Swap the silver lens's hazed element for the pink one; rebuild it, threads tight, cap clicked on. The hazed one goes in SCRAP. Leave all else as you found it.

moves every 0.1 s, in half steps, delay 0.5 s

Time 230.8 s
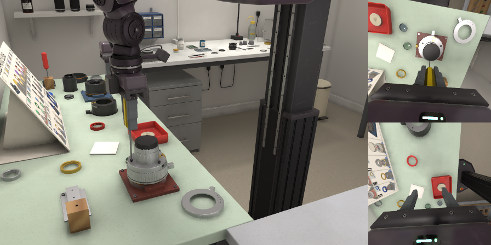C524 R452576497500600500592500540062e452474563 L469579423500600500539500408020e520485376

L501502498499612502500e484472510
L500502500500612500500
L500502500500612500500
L500502500502612501500
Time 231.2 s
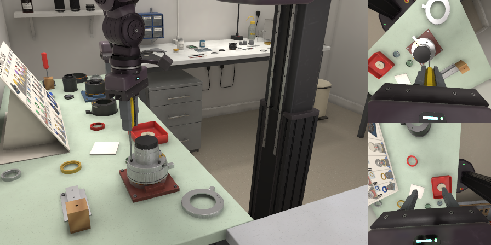C524 R452576497500600500592500540062e451474563 L469579422500600500458500409020e518480376

L500502500502612501500e486472514
L500502503500612500500
L500502503499612502500
L500502503500612500500e483472522
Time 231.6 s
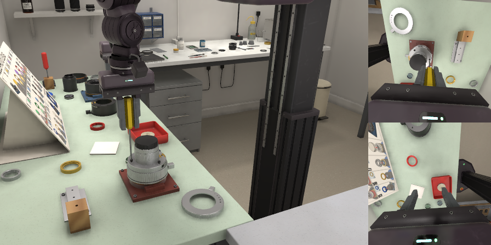C524 R452577497500600500592500540062e451474563 L469579421500600500404500472020e516474377

L500502503500612500500e485480519
L502502504502610501500e491494511
L503502502502612501500e498504503
Re498494496 L505502504502612501500e498506503
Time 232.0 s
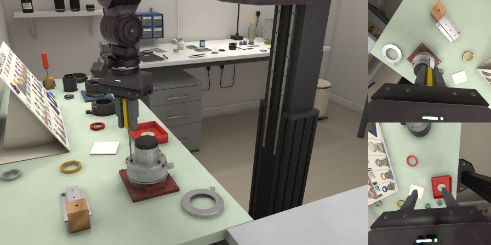C524 R452577497500600500592500540062e451474563 L468579421500600500416500554020e513468380

L505502504502612501500e496502505
L505502504500612500500e498506499
L505502504500612500500e498506499
L506502502501610498500e496498505
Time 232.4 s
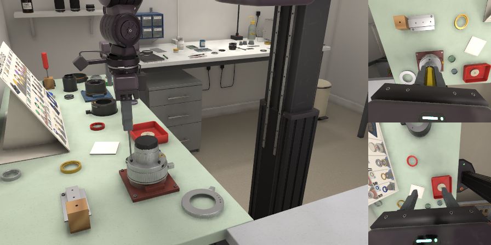C524 R452576497500600500592500540062e452474563 L468579422500600500485500599020e511463383

L506502502501610498500e500506500
L507502501500612500500
L507502501502604501500
L506502499501562498500
